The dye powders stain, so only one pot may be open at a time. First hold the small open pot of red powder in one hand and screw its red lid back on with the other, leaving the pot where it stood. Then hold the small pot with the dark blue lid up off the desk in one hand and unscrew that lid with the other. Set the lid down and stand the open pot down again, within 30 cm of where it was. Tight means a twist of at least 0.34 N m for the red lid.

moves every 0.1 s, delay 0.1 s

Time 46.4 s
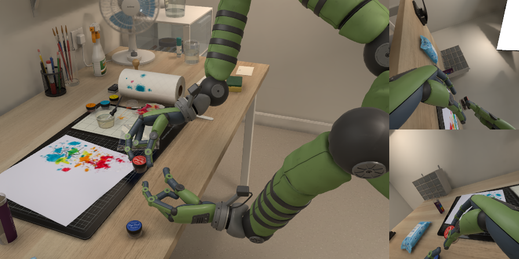C530 R469628441468557425406493534020t516515647i516564644m506537568e544520514 L480637432432474569572495569029t516492647i515428644m507466579e564574371

R501498501496500499500 L495496506
R501498502493500497500 L489494512i500498500
R501498504491500496500 L484492517e503505514
R501498503491500496500 L482492519e504506517
R501498503493500497500 L483492518e504506516
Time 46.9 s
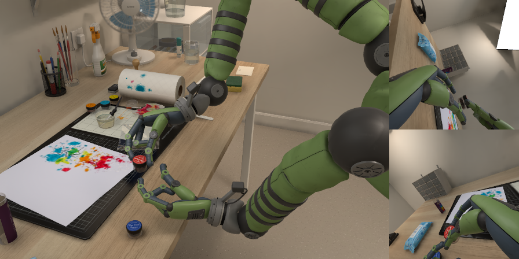C530 R469628442469554422406497535020t516515647i516564644m506537568e545522517 L477636434432474569572495569032t517493646i515425644m507466579e564574373

R501498501 L486493515e503507512
L489494512
L492495509
L495496506t498497500i500503500
L498497503t498495501i500505500
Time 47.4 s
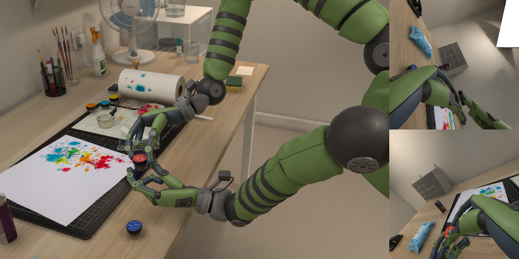C530 R469627442471549418406502535020t516515647i516564644m506537568e546524519 L470633441432474569572495569032t517493646i515425644m507466579e565576378

L500498501499500501500i500505500
Lt498495500i500505500
Li500505500
Lt498497500i500505500
Rt501508501i500492498 Lt498495500i500505500m500501502
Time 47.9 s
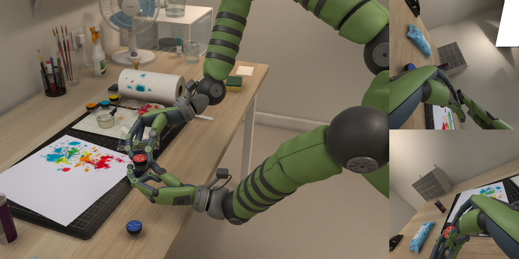C530 R469627442471549418406502535020t516515647i516564644m506537568e546524519 L469633442432474569572496569025t517489646i515432644m507465579e566577379

Lt498495500i500501500
Lt498499500i500502499
Lt498496501i500506498m500502500
Lt499493501i501510497m500501497
Lt499490501i501510497m500500496
